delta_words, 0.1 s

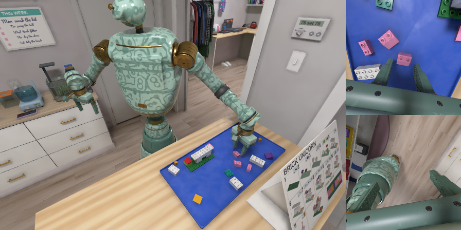R -538 538 796, 1 100 3, -95 0 32, 110. L 319 633 543, 0 100 -1, -45 0 89, 45. Base. Camera 686, -2 60 80, 100 3 0

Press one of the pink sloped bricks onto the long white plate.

R right 0 L right 2 down 3 tipaway 0 B500500500
